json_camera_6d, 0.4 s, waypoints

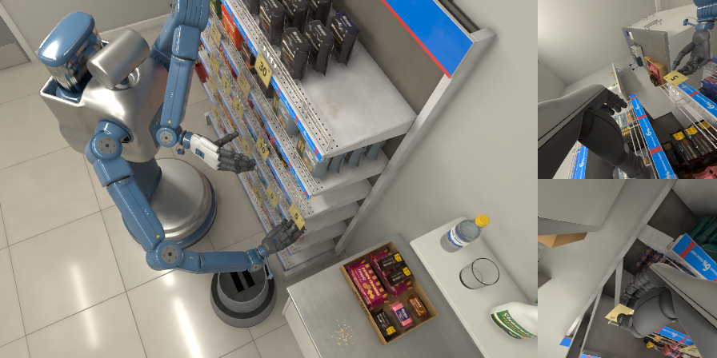R 120 211 1711, 38 -60 -71, 72 -29 63, 21, tips 21 45 177, 34 88 178, 9 88 178, -14 58 93, -31 56 84. L -103 -110 1513, 90 -23 38, -39 -80 45, 136, tips 21 16 175, 30 -148 177, 6 -149 178, -18 -150 173, -40 -147 146. Camera 2550, 4 -46 -89
{"right": {"position": [0.120, 0.211, 1.711], "rotation": [0.582, 0.749, -0.315, 0.716, -0.289, 0.635], "gripper": 0.021, "thumb": [0.021, 0.045, 0.177], "index": [0.034, 0.088, 0.178], "middle": [0.009, 0.088, 0.178], "ring": [-0.014, 0.058, 0.093], "little": [-0.031, 0.056, 0.084]}, "left": {"position": [-0.103, -0.110, 1.513], "rotation": [-0.201, 0.555, 0.807, -0.394, -0.800, 0.452], "gripper": 0.136, "thumb": [0.021, 0.016, 0.175], "index": [0.030, -0.148, 0.177], "middle": [0.006, -0.149, 0.178], "ring": [-0.018, -0.150, 0.173], "little": [-0.040, -0.147, 0.146]}}

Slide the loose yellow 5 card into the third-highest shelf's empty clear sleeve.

{"right": {"position": [0.125, 0.223, 1.705], "rotation": [0.537, 0.772, -0.341, 0.748, -0.248, 0.616], "gripper": 0.021, "thumb": [0.021, 0.045, 0.177], "index": [0.034, 0.087, 0.178], "middle": [0.009, 0.088, 0.177], "ring": [-0.014, 0.058, 0.093], "little": [-0.030, 0.056, 0.084]}, "left": {"position": [-0.103, -0.110, 1.513], "rotation": [-0.201, 0.555, 0.807, -0.395, -0.800, 0.452], "gripper": 0.136, "thumb": [0.021, 0.016, 0.175], "index": [0.030, -0.148, 0.177], "middle": [0.006, -0.149, 0.178], "ring": [-0.018, -0.150, 0.173], "little": [-0.040, -0.147, 0.146]}}
